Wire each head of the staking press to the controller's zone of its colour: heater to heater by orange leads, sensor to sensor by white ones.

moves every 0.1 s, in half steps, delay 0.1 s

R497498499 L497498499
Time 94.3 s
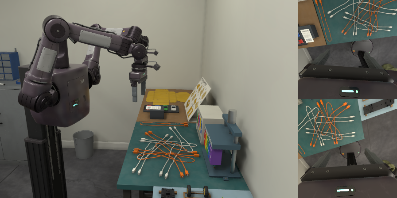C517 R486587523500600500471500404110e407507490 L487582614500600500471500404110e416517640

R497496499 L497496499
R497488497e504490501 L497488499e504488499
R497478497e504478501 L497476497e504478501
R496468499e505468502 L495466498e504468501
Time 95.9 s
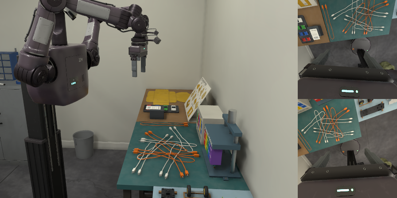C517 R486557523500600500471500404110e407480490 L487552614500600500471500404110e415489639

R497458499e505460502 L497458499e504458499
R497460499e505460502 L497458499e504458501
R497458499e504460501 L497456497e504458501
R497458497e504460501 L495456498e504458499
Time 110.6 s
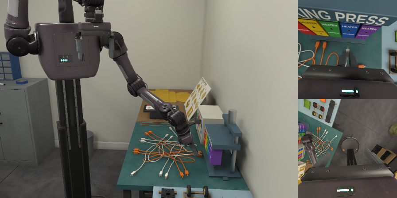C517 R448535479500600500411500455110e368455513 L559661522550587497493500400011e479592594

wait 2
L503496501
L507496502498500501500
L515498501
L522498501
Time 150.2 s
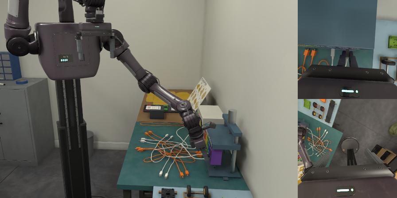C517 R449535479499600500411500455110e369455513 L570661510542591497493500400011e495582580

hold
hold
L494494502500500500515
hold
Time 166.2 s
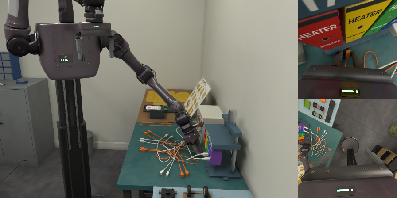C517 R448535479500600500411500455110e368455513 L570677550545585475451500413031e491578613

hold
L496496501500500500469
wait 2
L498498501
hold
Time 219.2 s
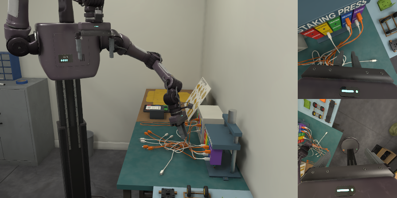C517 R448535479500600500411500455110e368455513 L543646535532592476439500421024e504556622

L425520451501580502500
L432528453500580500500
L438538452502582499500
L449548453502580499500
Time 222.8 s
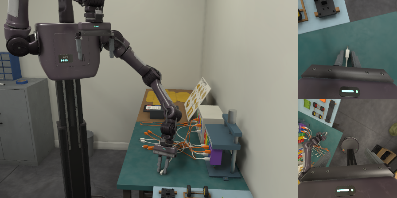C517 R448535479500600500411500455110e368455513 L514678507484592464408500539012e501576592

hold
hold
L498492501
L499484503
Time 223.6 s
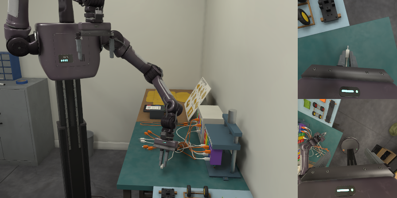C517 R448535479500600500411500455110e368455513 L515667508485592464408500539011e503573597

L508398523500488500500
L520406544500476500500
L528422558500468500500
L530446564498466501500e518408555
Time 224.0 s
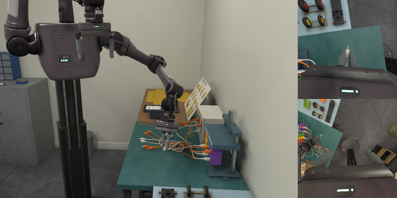C517 R448535479500600500411500455110e368455513 L519646514490592462404501527011e509560608

L532462565498464501500e526382535
L533472562500464500500e534356507
L528482560500464500500e536346470
L526488561500464500500e522364456
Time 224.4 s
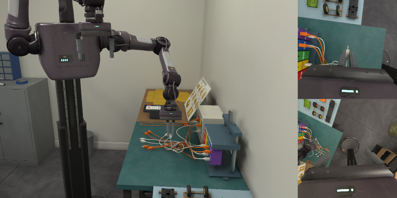C517 R448535479500600500411500455110e368455513 L527639530501592461400500497011e517525613

L532486565498462501500
L542484580498454501500
L549484599499446498500
L551486605499442498500
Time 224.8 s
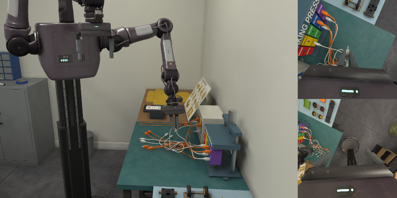C517 R448535479500600500411500455110e368455513 L535637544512592462405499468011e517508607

L550488603499442498500
L552488600500442500500
L549488599500444500500e492476496
L549492599502444499500
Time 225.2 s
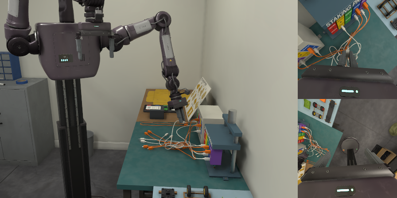C517 R448535479500600500411500455110e368455513 L547634566528591471428499430011e514499607

L550500601502442499500
L550518601499442498500
L547538600499444498500
L543558593500450500500
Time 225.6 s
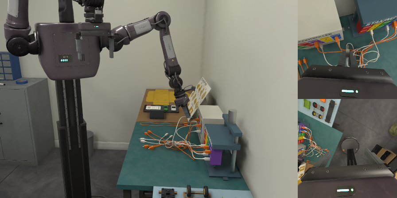C517 R448535479500600500411500455110e368455513 L559637588538591485465500406011e513498608

L536570576502458499500
L524574549502470499500
L511568526501484497500
L506556511499494498500
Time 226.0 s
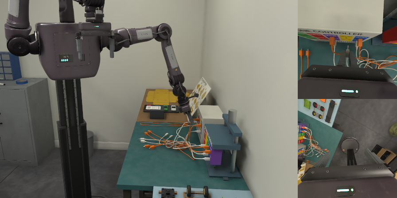C517 R448535479500600500411500455110e368455513 L567654602541591497493500400011e516518614

L503542503
L499524498500500500500
L500510500
L498504501
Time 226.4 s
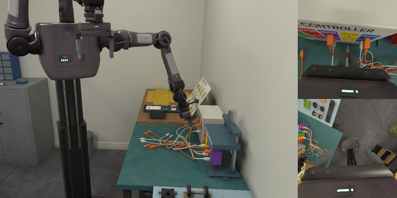C517 R448535479500600500411500455110e368455513 L568660602541591497493500400011e515525616

hold
hold
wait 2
L501498502
L505498502
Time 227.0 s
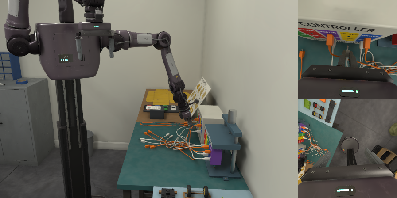C517 R448535479500600500411500455110e368455513 L568661602541591497493500400011e515526616

L507498502
L509498501
L511498500
L511496500
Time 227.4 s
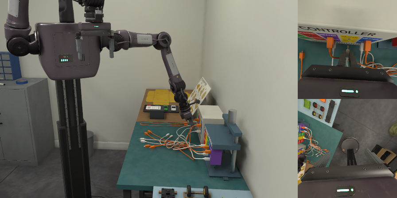C517 R448535479500600500411500455110e368455513 L570661603541591497493500400011e515527616

L513496500
L517498500
L519498499
L519496499
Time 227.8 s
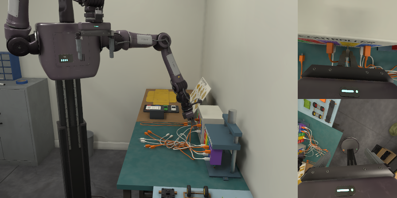C517 R448535479500600500411500455110e368455513 L573661602541591497493500400011e515528616

L525496499
L528496500
L532496501
L538496499
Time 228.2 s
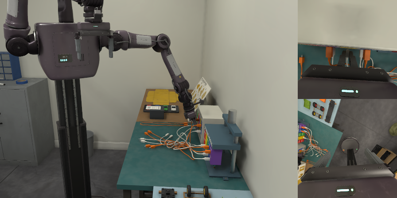C517 R447535479500600500411500455110e369455513 L575661602539592497493500400011e515531616

L534498500
L530496500
L522496501
L511496502
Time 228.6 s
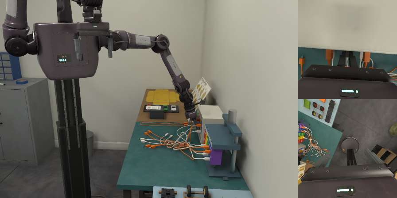C517 R446535479500600500411500455110e369455513 L576661602538592497493500400011e515531616

L503496501
L494496502
L492496501
hold
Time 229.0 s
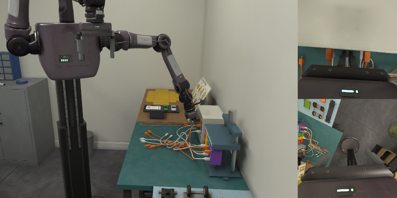C517 R448535479499600500411500455110e369455513 L576661602540592497493500400011e515529616

hold
hold
L494496500500500500513
hold
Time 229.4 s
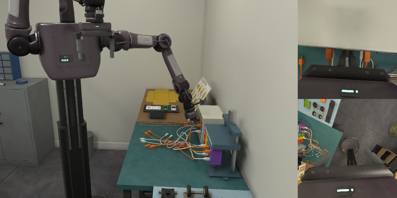C517 R448535479500600500411500455110e368455513 L576661602541591497493500400011e515529616

hold
hold
L494496502
hold
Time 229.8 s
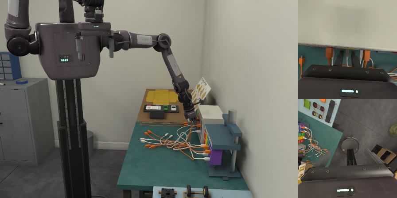C517 R447535479500600500411500455110e368455513 L575661602541591497493500400024e515529616

hold
hold
hold
hold
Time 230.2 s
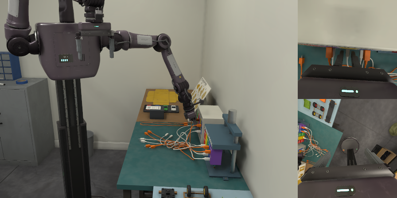C517 R448535479500600500411500455110e368455513 L576661602540591497493500400024e515529616

hold
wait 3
L498498501
hold
Le501506502
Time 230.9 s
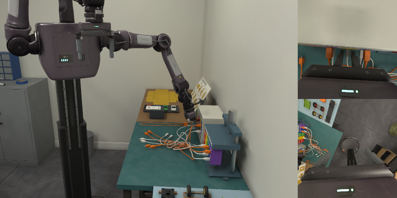C517 R448535479500600500411500455110e368455513 L576661602540591497493500400024e515529616

Le501506502
Le501506502
Le498506501
Le501506502
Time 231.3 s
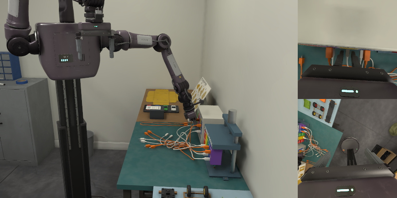C517 R448535479500600500411500455110e368455513 L576661602540591497493500400024e515529616

Le501506502
Le459540564
Le444556580
Le433562590
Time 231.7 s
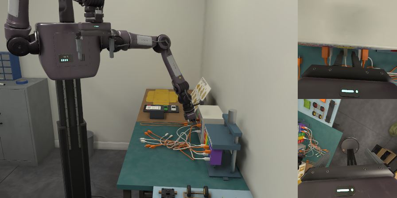C517 R448535479500600500411500455110e368455513 L575663600540592497492501400026e515530616

Le421562597
Le420562589
Le427558569
Le449552536
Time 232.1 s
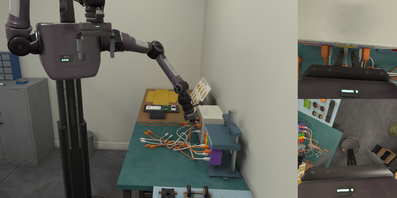C517 R448535479500600500411500455110e368455512 L576661602541591498493500400024e502543632

Le461548516
Le464546511
Le466550506
Le467550502
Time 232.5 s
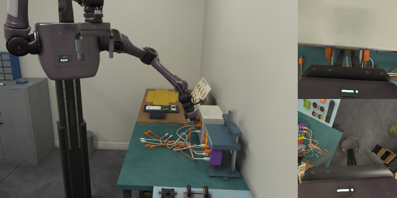C517 R448535479500600500411500455110e368455513 L576661602540591497493500400024e493553635

Le467548497
Le468548493
Le468548488
Le469548484
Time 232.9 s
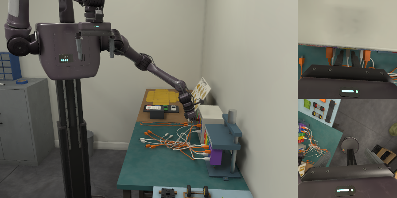C517 R448535479500600500411500455110e368455513 L576661602540591497493500400024e487561636

L498496501e470546481
L494490502e478526491
L486478503
L465450502499496498500
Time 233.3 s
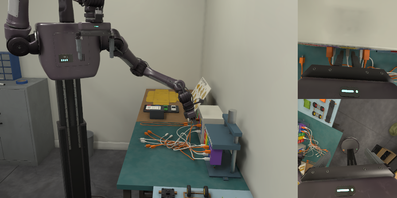C517 R448535479500600500411500455110e368455513 L574659602540591497493500400024e480569634

L439426501499490498500
L413430502501474497500
L396454502501454497500e410526510
L391492499501436496500
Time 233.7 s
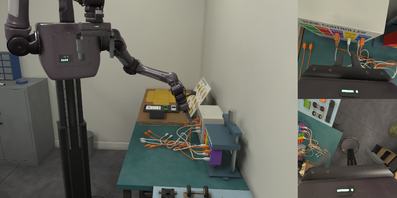C517 R447535479500600500411500455110e368455513 L557646603542591506513500401024e463570641

L396526495501424496500
L408556493502420495500
L421572493503422497500
L437572495503434497500
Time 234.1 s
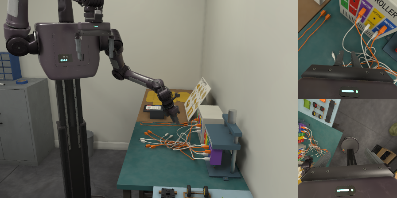C517 R447535479500600500411500455110e369455513 L539654602536589527560500420024e451577637

L454560496501450497500
L470536500501470497500
L484516502500488500500
L494504500500498500500
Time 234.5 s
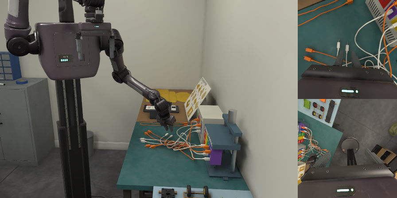C517 R448535479500600500411500455110e369455513 L531665602527588539582500443024e452581633

L497500499500500500500
hold
hold
hold
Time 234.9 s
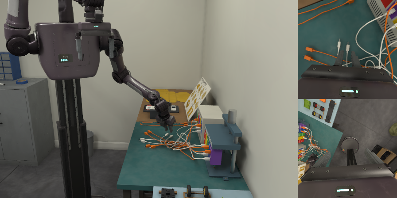C517 R448535479500600500411500455110e369455513 L531666602526588539583500444024e452581632

hold
L499500503496500501500
L499506504493500505500e494510489
L503522509491500505500e500512487
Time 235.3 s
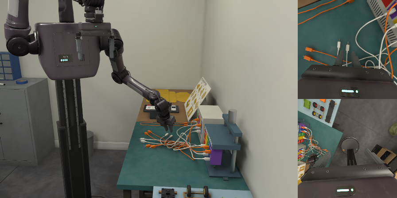C517 R448535479500600500411500455110e369455513 L531666602525589537583500444024e451581632

L511536517491500505500e505512485
L511544519e515508488
L511542519
L507528514
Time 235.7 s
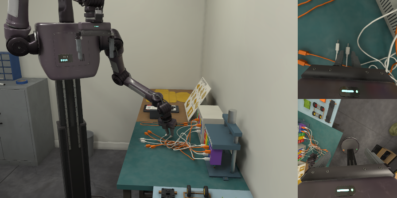C517 R448535479500600500411500455110e369455513 L533674606522592533583501444024e452584629

L503514508
L499504503
hold
hold
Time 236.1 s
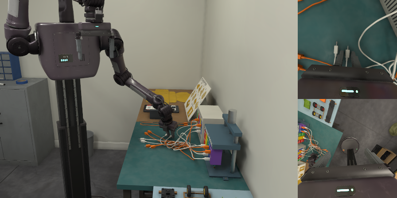C517 R448535479500600500411500455110e368455513 L534678607522592533583500444024e455584629

hold
hold
L498498501500502500476
hold
hold
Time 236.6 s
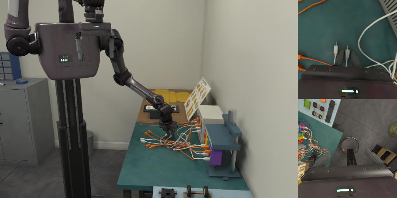C517 R448535479500600500411500455110e369455513 L534678607523592533582500443024e455584629

hold
hold
hold
L496494501
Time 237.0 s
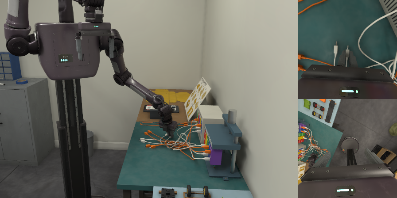C517 R448535479500600500411500455110e369455513 L534678607523592533582500443011e455583629

L496482501
L497456497
L493420494
L493400492
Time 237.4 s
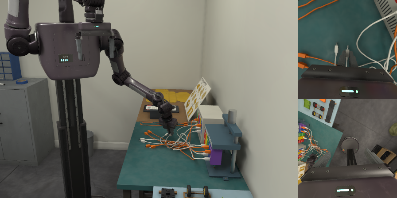C517 R448535479500600500411500455110e369455513 L534668606523592533582500443011e449584629

L496398489500502500500
L507414472502510499500
L519436448502520499500
L534458424504532499500
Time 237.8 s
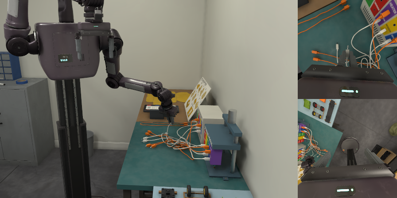C517 R447535479500600500411500455110e369455513 L535651601525591532579500438011e443587624

L542474404503540497500
L544482392502544495500e578498497
L543484391501546496500e581496489
L543484391501546497500
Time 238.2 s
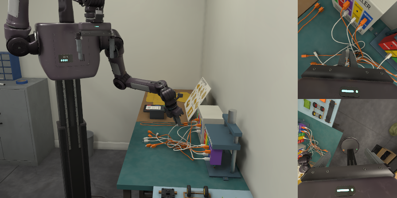C517 R448535479500600500411500455110e369455513 L545645577537590524553500415011e459588622

L542486389501546497500
L542486389501546496500
L543486391500546494500
L542498393498544494500
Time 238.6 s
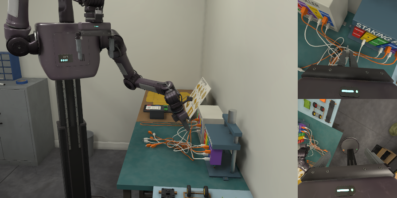C517 R448535479500600500411500455110e368455513 L554643555545588512524501403011e472587617

L538518401499540496500e579474467
L531536421499534498500e567472469
L519552448497522499500e546480475
L509560473497512499500
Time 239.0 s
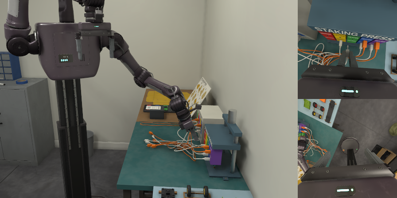C517 R448535479500600500411500455110e368455513 L562649535548587499497501400011e488582609

L505558490
L504542499
L501522502
L499508503
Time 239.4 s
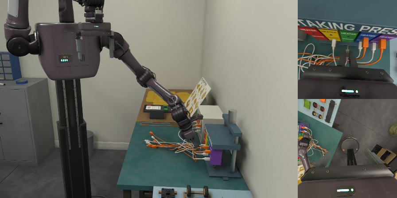C517 R448535479500600500411500455110e368455513 L564660533549587497493500400011e492581606

hold
hold
hold
hold
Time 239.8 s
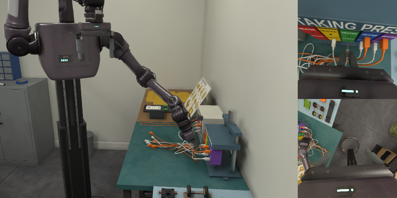C517 R448535479500600500411500455110e368455513 L564661533549587497493500400011e492581605

hold
L504496501499500504500
L509494501501500508500
L511492502501500508500
